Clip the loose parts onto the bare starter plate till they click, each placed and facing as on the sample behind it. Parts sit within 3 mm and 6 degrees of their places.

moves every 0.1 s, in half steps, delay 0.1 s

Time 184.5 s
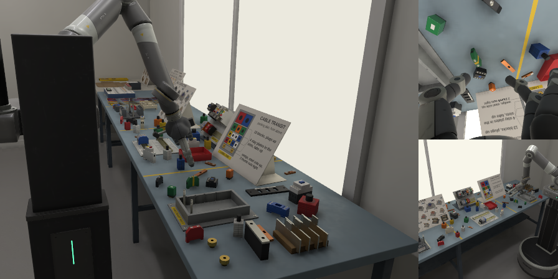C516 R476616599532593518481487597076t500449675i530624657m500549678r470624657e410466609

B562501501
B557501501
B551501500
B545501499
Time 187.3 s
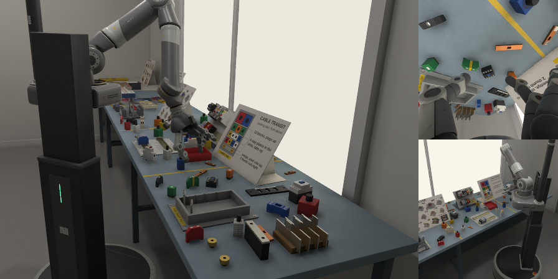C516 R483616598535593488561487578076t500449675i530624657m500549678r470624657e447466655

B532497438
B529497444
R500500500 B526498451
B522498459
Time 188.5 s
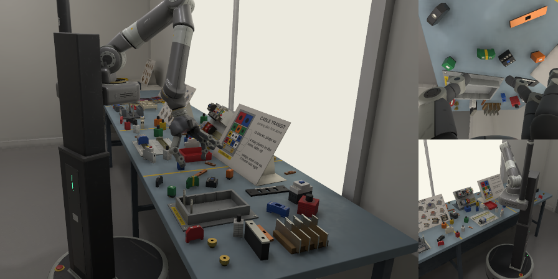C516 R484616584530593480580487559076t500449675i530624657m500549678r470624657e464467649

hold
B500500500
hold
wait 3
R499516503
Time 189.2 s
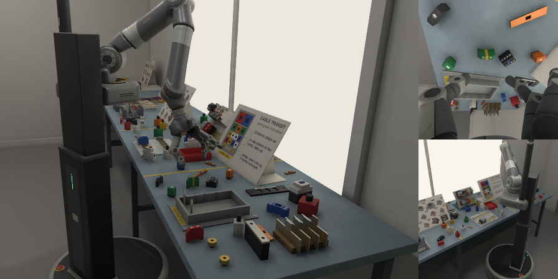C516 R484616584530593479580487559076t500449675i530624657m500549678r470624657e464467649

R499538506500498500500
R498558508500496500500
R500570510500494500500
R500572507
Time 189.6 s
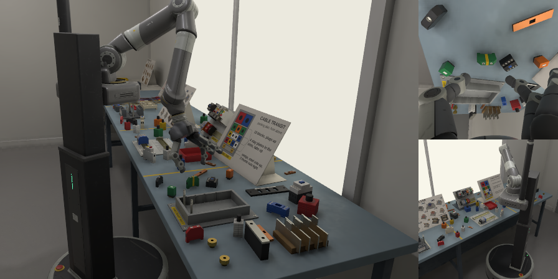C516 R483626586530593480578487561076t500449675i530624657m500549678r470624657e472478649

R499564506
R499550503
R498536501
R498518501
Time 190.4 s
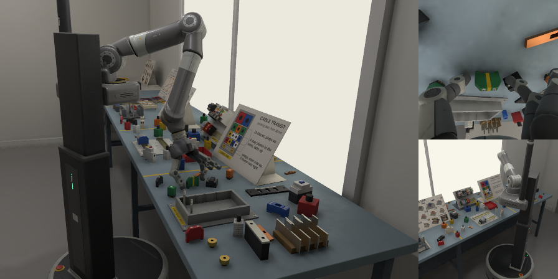C516 R483641587531593481577487562076t500449675i530624657m500549678r470624657e478491648

hold
Rt500509500m500492500
Rt500512500m500488500
Rt500512500m500488500
Rt500501500m500499500
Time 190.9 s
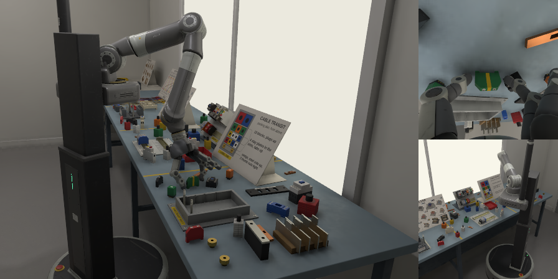C516 R483641587531593481577487562060t500457676i530624657m500540678r470624657e478491648

Rt500510499i500497502m500485497r500497503
Rt500524494i500493506m500464488r500493506
Rt500537487i500492506m500448476r500493506
Rt500538486i500492506m500449475r500492506
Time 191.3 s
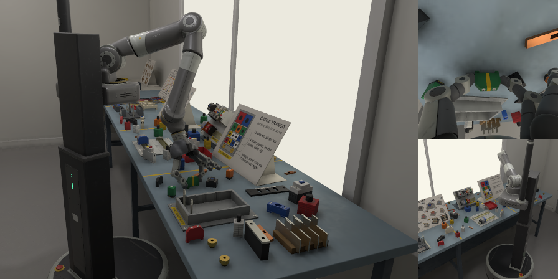C516 R483641587531593481577487562050t500461676i530620661m500534677r470620661e478491648

Ri500492506m500450477r500492506
Rt500534488i500492505m500452479r500492506
Rt500533489i500492505m500454480r500492505
Rt500531490i500492505m500456482r500492505
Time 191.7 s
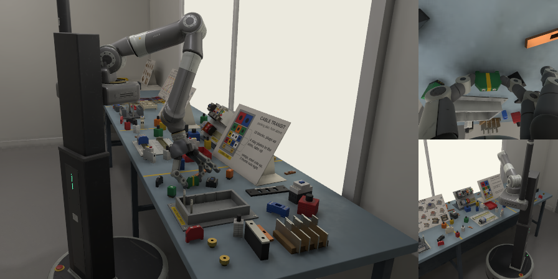C516 R483641587531593481577487562049t500462675i530610668m500534677r470611668e478491648

Ri500492505r500493504
R498488501t500530490i500492505m500458483r500493504
R498468501t500530491i500492504r500494503
R501442504m500458484r500495502e475444512
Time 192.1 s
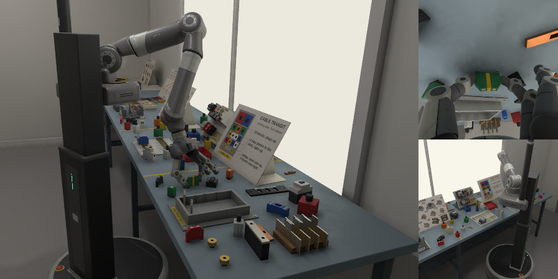C516 R483637587531593481577487562049t500462675i530599675m500534677r470601674e477488648

R502416511r500496502
R504406531500502500500i500498501r500496502
R507410560500504500500
R511430587t500528491m500459484r500497501
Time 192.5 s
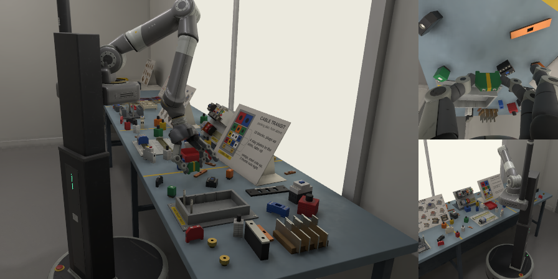C516 R484620592531593481578487561049t500462675i530596676m500535677r470597676e465467656

R517460610500502500500
R519484620500504500500
R519496623499506503500e462486594
R515500621e460492590
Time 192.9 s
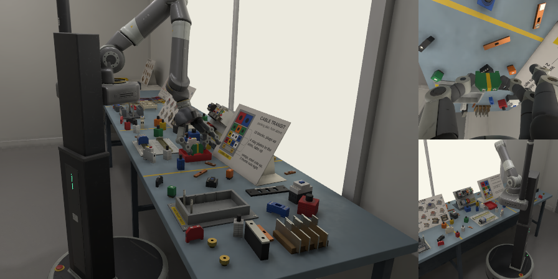C516 R487612616531593479580487559049t500462675i530595676m500535677r470594676e454459674

R512500620500504500500e457494583
R506500622500504500500
R501500623500504500500
R494502623500504500500
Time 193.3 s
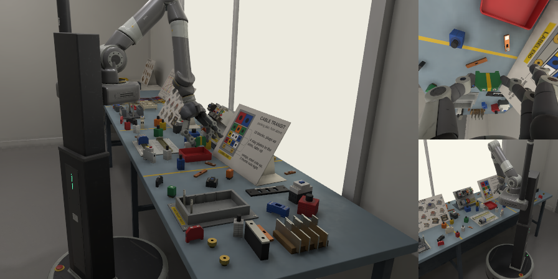C516 R489612643529593478582488556049t500462675i530595676m500535677r470594676e443458692

R489500622500504500500
R483500621500506500500
R477500620503506501500
R471500617501504502500
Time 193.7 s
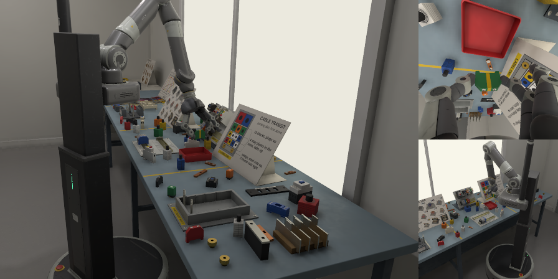C516 R486613671528593476584488553049t500462675i530595676m500535677r470594676e429458706

R464500614500504500500
R450502611500506500500
R437502603
R424500591500504500500
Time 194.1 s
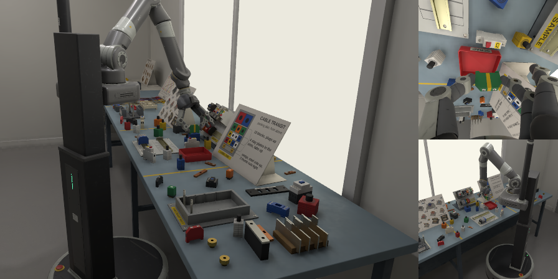C516 R476613696527593475586488549049t500462675i530595676m500535677r470594676e414459717

R410500574501506502500
R397500558501506502500
R387500541500504500500
R382500522500504500500
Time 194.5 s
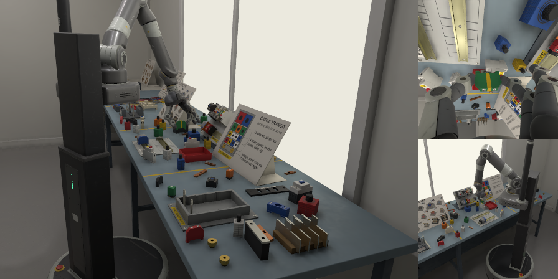C516 R455613711526593474588488546049t500462675i530595676m500535677r470594676e394458721

R380500509501504502500
R380502502499504503500
R379502500
R389512503501502502500
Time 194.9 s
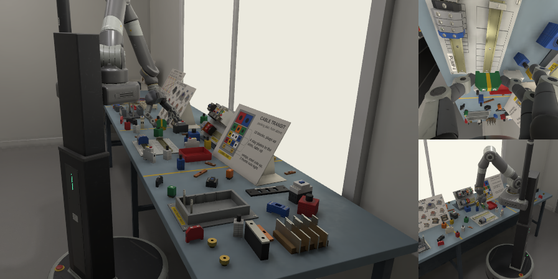C516 R428613714525593474589488543049t500462675i530595676m500535677r470594676e374456717

R408532507501504502500
R440544507
R472544509
R493532507
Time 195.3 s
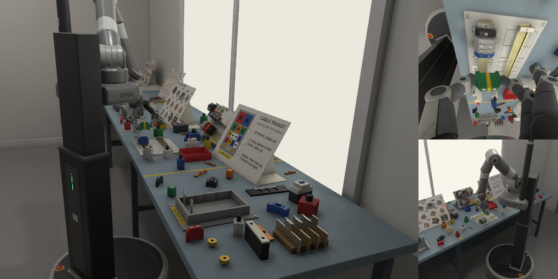C516 R410620715525593473590488542049t500462675i530595676m500535677r470594676e365463721

R501514502
hold
hold
hold
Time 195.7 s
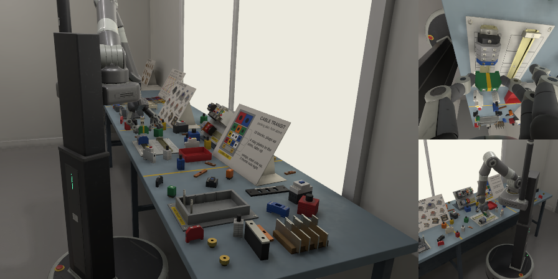C516 R410623715524593474590488541049t500462675i530595676m500535677r470594676e366464723

hold
R502512499
R503526501498500501500
R503540501
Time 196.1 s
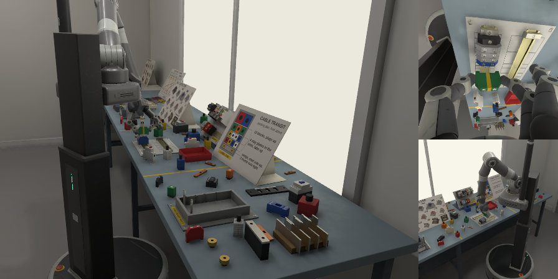C516 R411626715524593473590489541049t500462675i530595676m500535677r470594676e367467725

R502548499
R502540499
R500526500
R500512500
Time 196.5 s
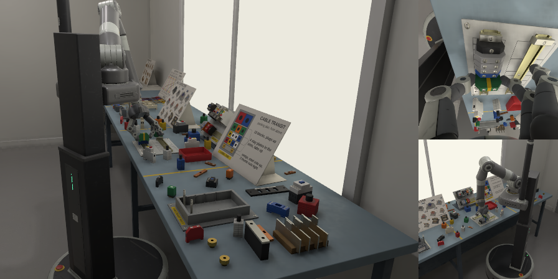C516 R411634715524593473590489542049t500462675i530595676m500535677r470594676e368475731

R500504500
hold
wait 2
R501508502502502499500
R499514503
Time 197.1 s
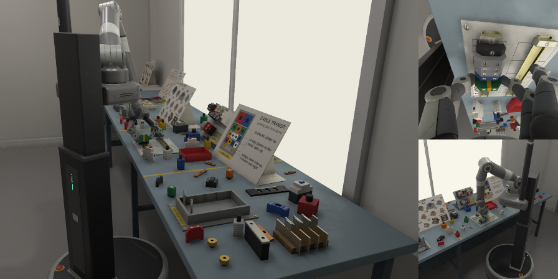C516 R411635716524593473590489541049t500462675i530595676m500535677r470594676e368476732

R499514503
R498512501
R500512500
R500512500
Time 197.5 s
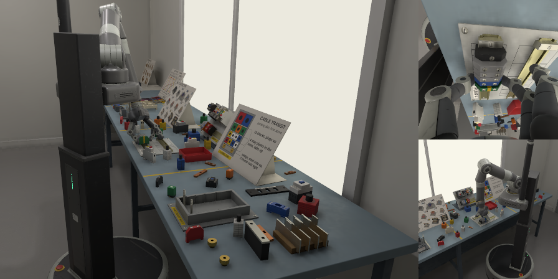C516 R411638716524593473591488541049t500462675i530595676m500535677r470594676e368479734

R500516500
R500522500
R501524502
R501528502t500529491m500456483
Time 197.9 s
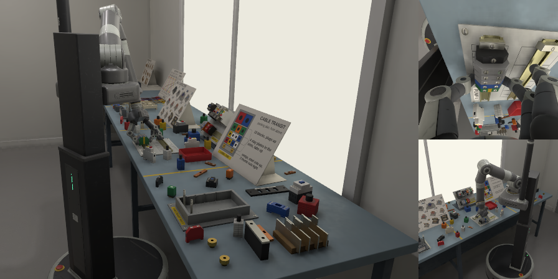C516 R410640716524593473591488540049t500464674i530595676m500536677r470594676e368480735

R504526502t500530490m500452480
Rt500532489m500448477
Rt500534488m500446475
Rm500445475
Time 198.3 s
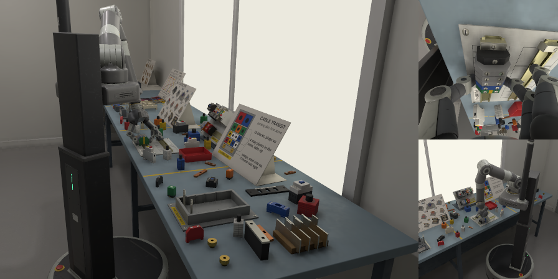C516 R410640716523593473591489540048t500465674i530595676m500537676r470594676e368480735

hold
R505514504
R505504504
R504498502
R502494503
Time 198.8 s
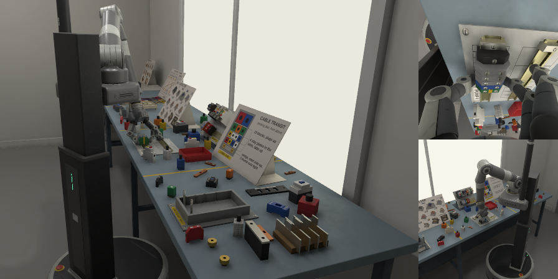C516 R410640716523593473591489540049t500464674i530595676m500536677r470594676e369479734

R502494503t500534488m500447476
Rt500534488m500449477
Rt500533489m500451478
Rt500532489m500452479
Rt500524493m500463487
R501498502t500508498m500487497
Rt500499500m500501500
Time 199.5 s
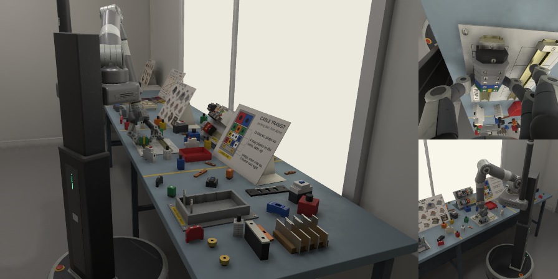C516 R410639716523593473591489540049t500463675i530595676m500536677r470594676e369479734

R501500502t500498500m500502500
Rt500498500m500503500
Rt500497500m500503500
Rt500493500i500514492m500507500r500515492
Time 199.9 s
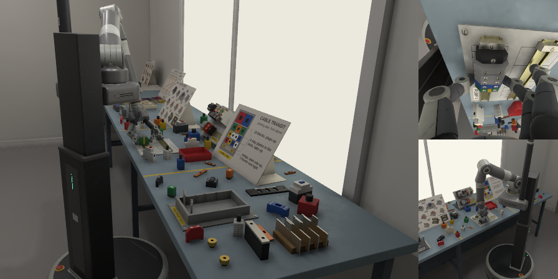C516 R410639716524593473591489541056t500460675i530595676m500539678r470594676e368479734

Rt500491501i500517491m500506500r500517491
Rt500495501i500519488r500517490
R500496500t500496500i500516489m500504500r500516489
R500480500t500495500i500513490m500506500r500514490
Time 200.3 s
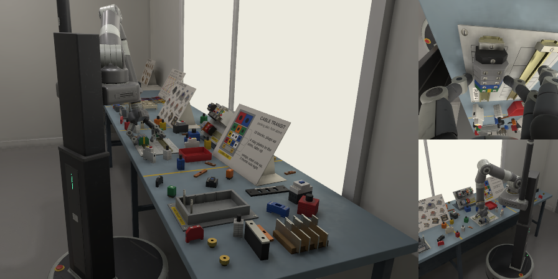C516 R410639716524593473591488541068t500453676i530613666m500544678r470612667e368479734

R502458499r500510492
R501430497
R500406500i500502498r500502498e495414433
R499390498r500503497e496404413
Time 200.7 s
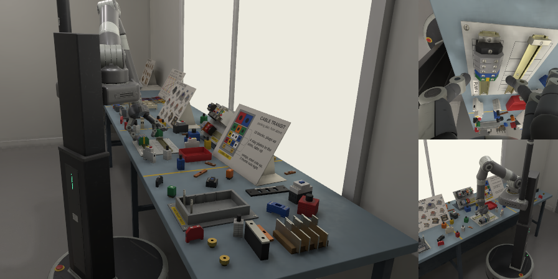C516 R411627716524594474591488541078t500449676i530624658m500550678r470622659e367465724

R504386502
R522396519500500500500
R545414542502500499500r500504496
R568450565504500499500
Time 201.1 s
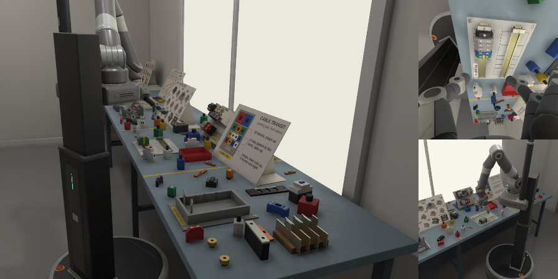C516 R414603719523594475591488540078t500448676i530624657m500550678r470622660e370448705

R583484579504500499500
R591498583504500499500
R589500584507500500500
R589498580512498499500
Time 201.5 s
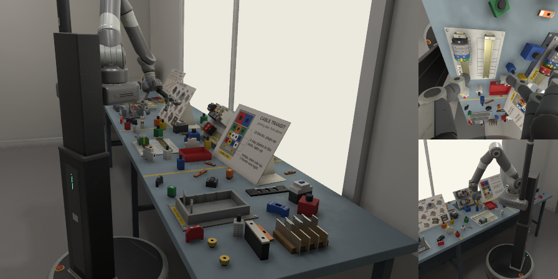C516 R432599737523595479591487540078t500448676i530625657m500550678r470622659e381451713

R589498580512498499500
R588500583512500499500
R588500583513500501500
R588500583513498501500
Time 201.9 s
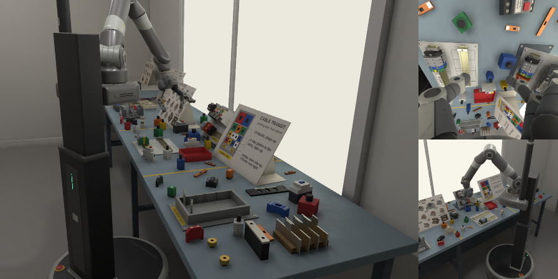C516 R451599755523596486591485539078t500448676i530625657m500550678r470622659e393458720

R590500582514498500500
R590500582514500500500
R588498583513500501500
R587498581512498499500
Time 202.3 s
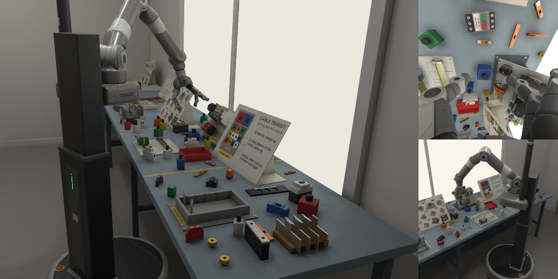C516 R471599773522597495591482538078t500448676i530625657m500550678r470622659e407466725

R587500581512498499500
R586500584513500501500
R588500583512500499500
R585502578512498499500
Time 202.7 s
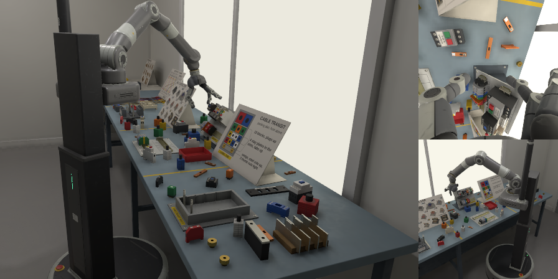C516 R491599792521598502591480537078t500448676i530625657m500550678r470622659e421480730

R577508573509498499500
R563536561507500500500
R546576546507500500500
R526598528
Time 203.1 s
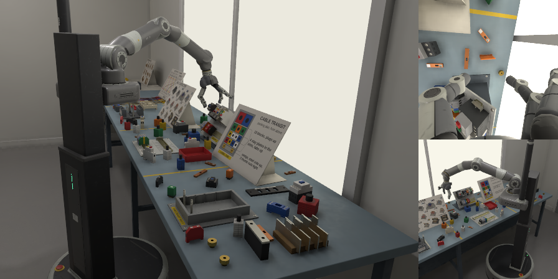C516 R507605806520598506591479537078t500448676i530625657m500550678r470622659e434502734

R508600512
R499580503
R498556501
R498530501
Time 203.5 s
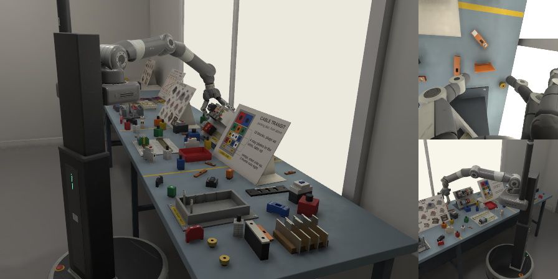C516 R509624809520598507590478537078t500448676i530625657m500550678r470622659e437516735

hold
hold
R498500501
hold
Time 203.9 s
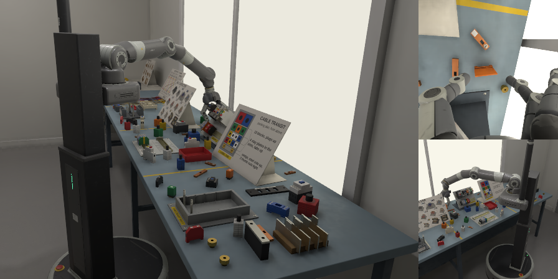C516 R509626809521597508590478537078t500448676i530625657m500550678r470622659e436517735

hold
hold
R502514499502494499500
R503530498502488499500
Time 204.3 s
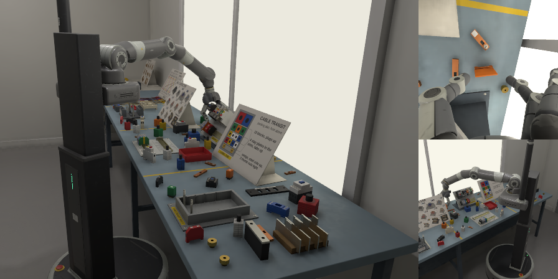C516 R509627809521597509590477537078t500448676i530625657m500550678r470622659e437517735

R503542498500490500500
R503544501
R501540502
R500530500
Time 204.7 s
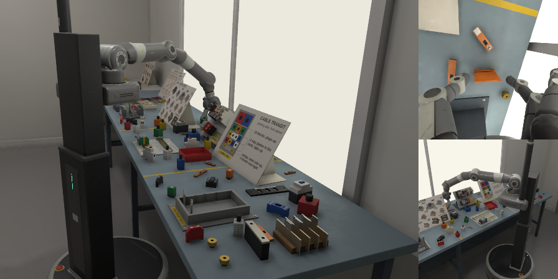C516 R509636809520597510588477542078t500448676i530625657m500550678r470622659e438525735

R500516500
hold
hold
hold
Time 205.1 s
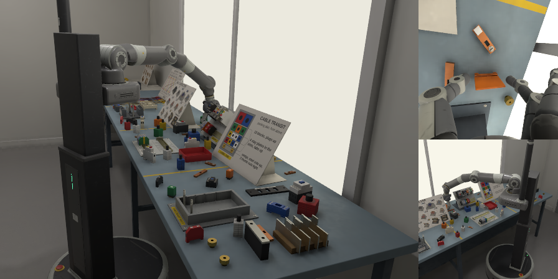C516 R509639809521597510588477542078t500448676i530625657m500550678r470622659e439527735

hold
Rt500509500m500492500r500503497
Rt500512500m500488500
Rt500512500m500488500
Rt500512500m500488500r500503497
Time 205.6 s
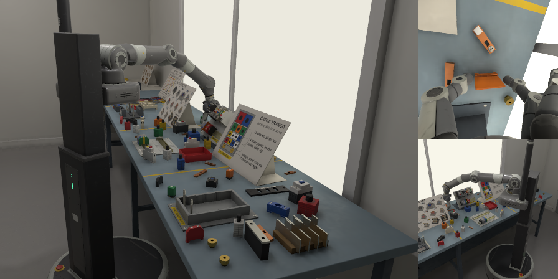C516 R509639809521597510588477542059t500458676i530625657m500540678r470621660e439527735

Rt500508500m500493500
Rt500512497i500497503m500480495r500502498
Rt500525492i500493506m500459484r500499501
Rt500536486i500493506m500445473r500495504
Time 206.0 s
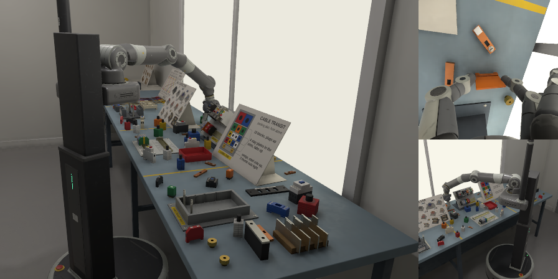C516 R509639809521597510588477542051t500461676i530622659m500536677r470620662e439527735

Ri500492506m500448475r500493505
Rt500538485i500492506m500446474r500492506
Ri500492506m500446475r500492505
Ri500492505r500492505
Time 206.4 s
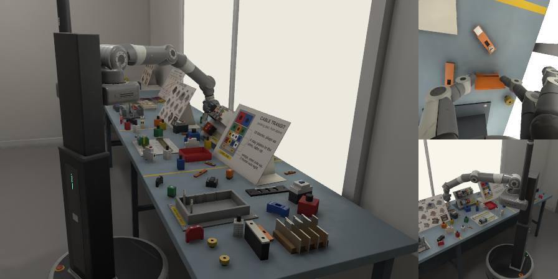C516 R509639809521597510588477542050t500462675i530612667m500536677r470611668e439527735

Ri500492505r500493504
R500488500i500492505m500445474r500493504
R500468500i500492505r500493504
R500438500
